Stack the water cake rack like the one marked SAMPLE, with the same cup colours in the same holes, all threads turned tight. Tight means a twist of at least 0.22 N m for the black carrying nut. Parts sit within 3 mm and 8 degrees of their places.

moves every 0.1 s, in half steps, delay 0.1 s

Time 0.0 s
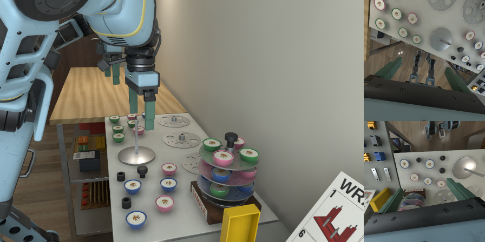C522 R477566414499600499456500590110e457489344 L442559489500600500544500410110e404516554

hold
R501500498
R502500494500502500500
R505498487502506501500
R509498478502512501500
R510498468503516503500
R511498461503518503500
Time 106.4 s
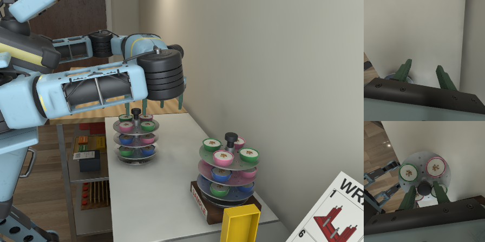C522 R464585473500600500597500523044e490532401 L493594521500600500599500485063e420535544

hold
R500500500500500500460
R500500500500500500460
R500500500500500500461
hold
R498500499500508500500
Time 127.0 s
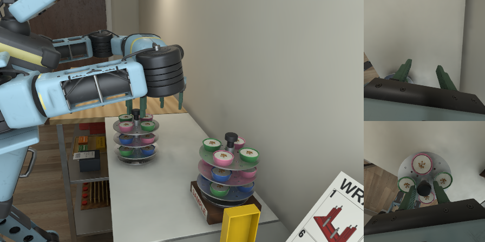C522 R464586474500600500595500467044e490531401 L494594521500600500599500485063e420535544

R500500500
hold
R500500500500500500460
R500500500500500500460
R500500500500500500460
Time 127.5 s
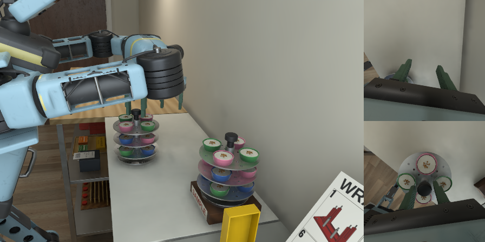C522 R464586474500600500596500472033e490532401 L494594521500600500599500485063e420535544

R500500500500500500490
R500500500500508500490
R500502500500550500490
R500502500500592500500e497488501
R500504500499612502500
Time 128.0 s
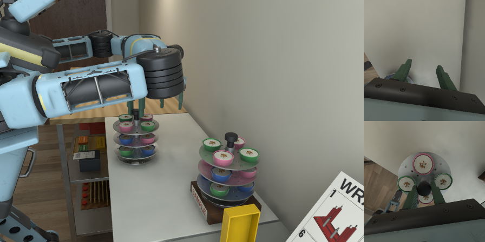C522 R464586474500600500580500440032e490530401 L494594521500600500599500485063e420535544

R500506500499616502500e497482497
R500508500499618502500
R500508500499618502500
R500510500501616503500e497490501
R500512500501616503500e496484499
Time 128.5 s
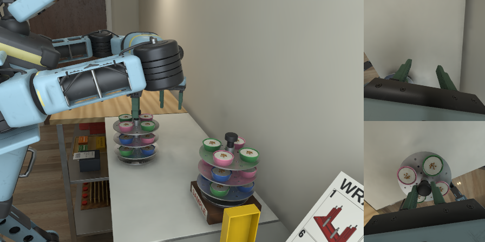C522 R464586474500600500484500401032e489526401 L494594521500600500599500485063e420536544

R500512500500618500500e496484500
R501512498500618500500e496486499
R501512498501616503500e496486499
R501512498501616503500e496486500
R501512498499618502500e492482503
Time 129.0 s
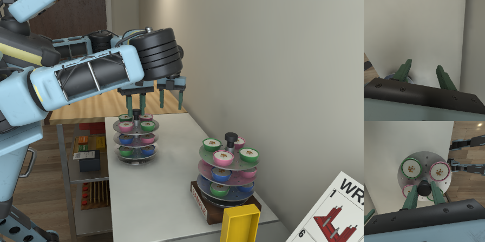C522 R464586474500600501405501469032e487520400 L493594521500600500599500485063e420535544

R501512498499618502500e493482502
R501512498499616504500e492482503
R501512498499614504500e492482505
R500510500499600502500e492482505
R500510500501584503500e495490502
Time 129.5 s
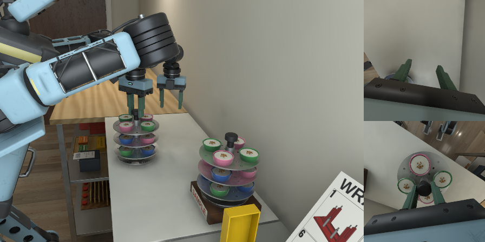C522 R464586474501600500426501567032e485514401 L493594521500600500599500485063e420535544

R500510500501576503500e496492500
R500510500501574503500e494486500
R500510500501574503500
R500510500501570503500
R500510500501544503500
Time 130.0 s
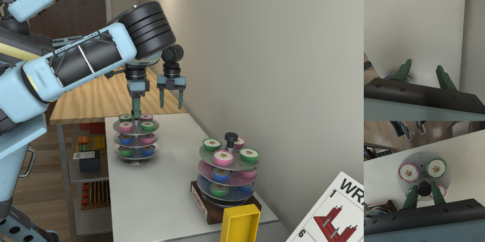C522 R464586474501600499485501599032e483510402 L493594521500600500599500485063e420535544

hold
R500510500502504501500
hold
hold
R500500500500500500500
hold
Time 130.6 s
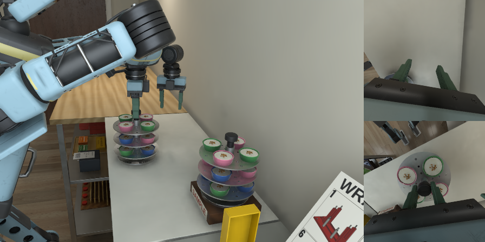C522 R464586474500600500491500600032e483510401 L493594521500600500599500485063e420535544

hold
hold
R500500500500500500528
hold
hold
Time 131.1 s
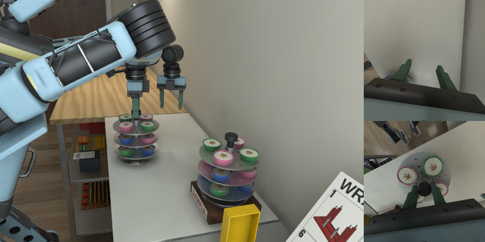C522 R464586474500600500491500600046e483510401 L494594521500600501599500485063e420535544

hold
R500498500
R500476500
R501450498500502500500
R501448492
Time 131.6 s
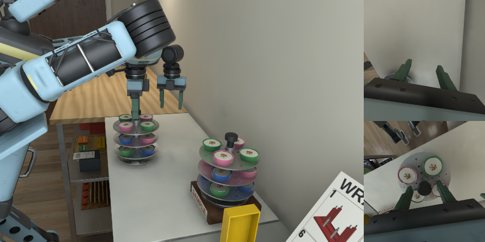C522 R465583474500600500491500600060e482507400 L494594521500600500599500485063e420535544

R504462480
R515470444e503486441
R528472406e507488398
R536478379e506496369
R537482371e500508363
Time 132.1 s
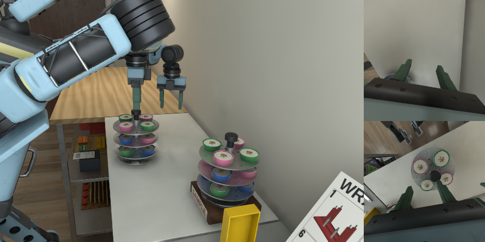C522 R469573459500600500492500600060e483504379 L494594521500600500599500485063e420535544

R531488392e494514384
R521492424
R511496461
R505498487
hold
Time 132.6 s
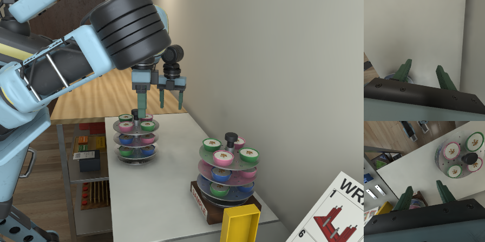C522 R475570437500600500492500600060e481507360 L494594521500600500599500485063e420535544

hold
hold
hold
hold
hold
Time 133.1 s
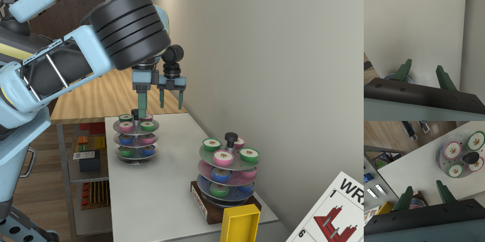C522 R475570437500600500492500600060e481507361 L494594521500600500599500485063e420535544

hold
hold
hold
hold
hold
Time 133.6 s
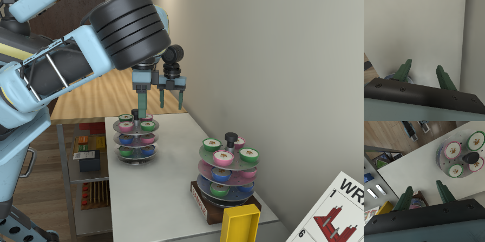C522 R475570437500600500492500600060e481507361 L494594521500600500599500485063e420535544

done
